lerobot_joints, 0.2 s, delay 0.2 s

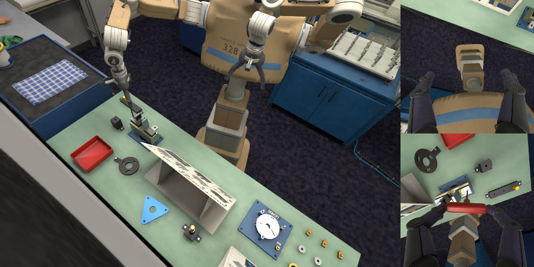R joints 119 51 -129 84 -75 19 -105, 410 -457 250, 0 1 -100, -72 -69 -1, 73, tips 0 -47 146, 0 43 147. L joints 140 0 -99 102 -68 47 -73, 281 38 416, 0 0 -100, 0 -100 0, 126, tips 0 75 146, 0 -74 147. Torso joints 657. Base. Camera 989 41 1004, -56 -13 -82, -31 95 6
{"right_j1.pos": 119.1, "right_j2.pos": 51.3, "right_j3.pos": -129.5, "right_j4.pos": 84.1, "right_j5.pos": -75.0, "right_j6.pos": 19.4, "right_j7.pos": -104.5, "right_grip.pos": 58, "right_thumb_x.pos": 0.0, "right_thumb_y.pos": -46.5, "right_thumb_z.pos": 145.8, "right_index_x.pos": 0.0, "right_index_y.pos": 43.1, "right_index_z.pos": 146.5, "left_j1.pos": 140.0, "left_j2.pos": 0.2, "left_j3.pos": -99.0, "left_j4.pos": 101.9, "left_j5.pos": -68.2, "left_j6.pos": 46.7, "left_j7.pos": -72.9, "left_grip.pos": 100, "left_thumb_x.pos": 0.0, "left_thumb_y.pos": 74.6, "left_thumb_z.pos": 146.0, "left_index_x.pos": 0.0, "left_index_y.pos": -74.1, "left_index_z.pos": 146.5, "t1.pos": 657.0, "forward.pos": 0.0, "left.pos": 0.0, "turn_left.pos": 0.0}

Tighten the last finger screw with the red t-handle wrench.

{"right_j1.pos": 115.6, "right_j2.pos": 52.8, "right_j3.pos": -123.0, "right_j4.pos": 84.4, "right_j5.pos": -78.5, "right_j6.pos": 15.9, "right_j7.pos": -49.9, "right_grip.pos": 46, "right_thumb_x.pos": 0.0, "right_thumb_y.pos": -14.0, "right_thumb_z.pos": 139.2, "right_index_x.pos": 0.0, "right_index_y.pos": -2.3, "right_index_z.pos": 133.3, "left_j1.pos": 139.9, "left_j2.pos": 0.2, "left_j3.pos": -99.0, "left_j4.pos": 102.1, "left_j5.pos": -68.1, "left_j6.pos": 46.4, "left_j7.pos": -72.8, "left_grip.pos": 100, "left_thumb_x.pos": 0.0, "left_thumb_y.pos": 74.6, "left_thumb_z.pos": 146.0, "left_index_x.pos": 0.0, "left_index_y.pos": -74.1, "left_index_z.pos": 146.5, "t1.pos": 658.2, "forward.pos": -0.1, "left.pos": -0.1, "turn_left.pos": 0.0}
